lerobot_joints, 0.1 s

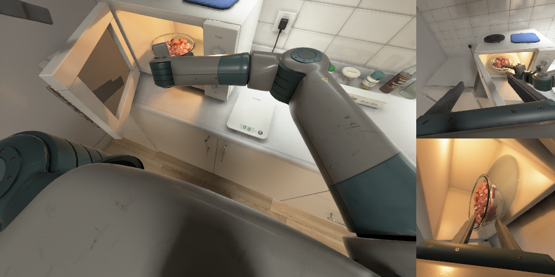R joints 88 -21 -97 85 -159 71 -8, 588 416 137, 75 53 -40, -26 -32 -91, 58. L joints 101 120 -35 143 105 -85 -142, 283 515 377, 83 17 -53, 20 -98 -1, 128. Torso joints 634. Camera 113 30 491, 45 19 -87, 39 -92 0
{"right_j1.pos": 87.6, "right_j2.pos": -21.4, "right_j3.pos": -96.7, "right_j4.pos": 84.9, "right_j5.pos": -159.0, "right_j6.pos": 70.6, "right_j7.pos": -7.9, "right_grip.pos": 45, "left_j1.pos": 100.9, "left_j2.pos": 120.4, "left_j3.pos": -34.6, "left_j4.pos": 143.4, "left_j5.pos": 104.6, "left_j6.pos": -85.4, "left_j7.pos": -141.5, "left_grip.pos": 100, "t1.pos": 633.7}

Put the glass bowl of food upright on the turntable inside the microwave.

{"right_j1.pos": 85.1, "right_j2.pos": -21.9, "right_j3.pos": -96.1, "right_j4.pos": 82.4, "right_j5.pos": -162.7, "right_j6.pos": 61.8, "right_j7.pos": -6.7, "right_grip.pos": 45, "left_j1.pos": 100.8, "left_j2.pos": 120.4, "left_j3.pos": -34.5, "left_j4.pos": 143.4, "left_j5.pos": 104.6, "left_j6.pos": -85.4, "left_j7.pos": -141.5, "left_grip.pos": 100, "t1.pos": 633.7}
